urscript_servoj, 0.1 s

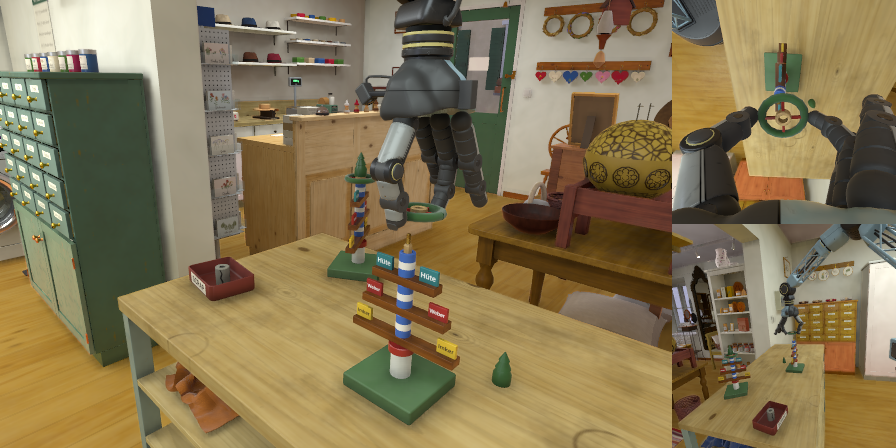R joints 68 37 20 91 -17 55 -19, 471 -596 276, -3 -2 -100, 92 -39 -2, 67, tips 0 -47 176, 30 108 170, 0 43 178, -30 103 174. Torso joints 632. Camera -91 -700 431, 89 34 -31, 37 -93 1
servoj([1.1937, 0.6505, 0.3495, 1.5818, -0.3016, 0.9589, -0.3307])
rq_move(143)
set_thumb([0.000, -0.047, 0.176])
set_index([0.030, 0.108, 0.170])
set_middle([0.000, 0.043, 0.178])
set_ring([-0.030, 0.103, 0.174])
set_torso([0.632])

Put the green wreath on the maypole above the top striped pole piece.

servoj([1.1947, 0.6395, 0.3487, 1.6137, -0.2974, 0.9471, -0.3275])
rq_move(168)
set_thumb([0.000, -0.039, 0.175])
set_index([0.030, 0.108, 0.171])
set_middle([0.000, 0.032, 0.176])
set_ring([-0.030, 0.108, 0.170])
